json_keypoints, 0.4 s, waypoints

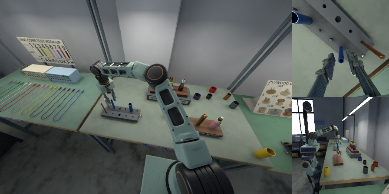R 431 495 976, 0 0 -100, -84 55 0, 33. Base. Head 10 48. Camera -2 149 1552, 66 12 -74, 17 -98 0
{"arm": {"points": [431.1, 494.7, 1095.7, 453.6, 480.3, 975.8, 409.3, 509.2, 975.7]}, "base": [0.0, 0.0, 0.000], "head": [0.176, 0.835]}

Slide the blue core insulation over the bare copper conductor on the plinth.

{"arm": {"points": [431.1, 494.2, 1087.6, 453.6, 480.1, 967.7, 409.3, 508.9, 967.6]}, "head": [0.178, 0.834]}
